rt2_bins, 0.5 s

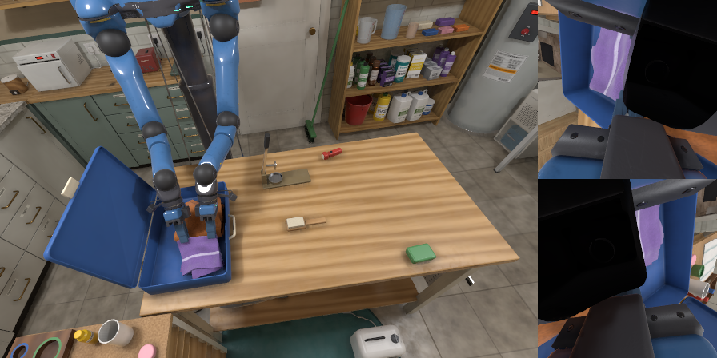R 714 -40 50, 58 7 -81, 82 -2 58, 4. L 715 59 50, 57 -10 -82, -82 -3 -57, 6. Base. Camera 1179 274 837, -66 2 -75, 13 99 -8

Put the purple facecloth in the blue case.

0 132 128 121 128 128 128 252 132 128 122 128 128 128 246 128 128 128
